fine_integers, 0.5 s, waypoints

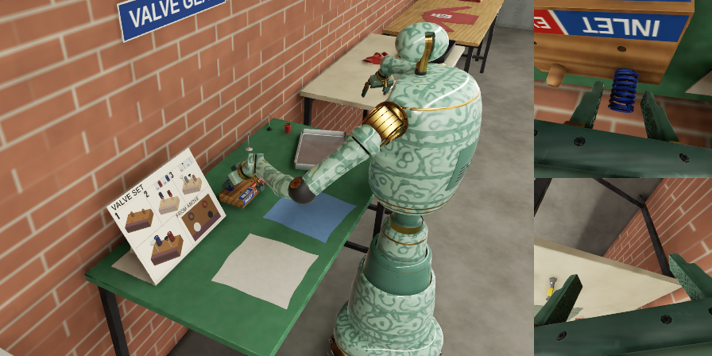R 486 -597 181, 40 -28 -87, 57 82 0, 110. L 615 333 73, 70 -6 -71, 8 100 0, 48. Base. Camera -530 1513 1151, 53 -65 -54, -78 -63 0
48640,-59702,18145,7890,25199,-2121,11000,61549,33271,7283,891,23607,-403,4791,0,0,0

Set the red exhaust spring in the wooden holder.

48635,-59772,17260,7891,25196,-2119,5505,61626,33205,8716,893,23624,-378,4791,11,13,2
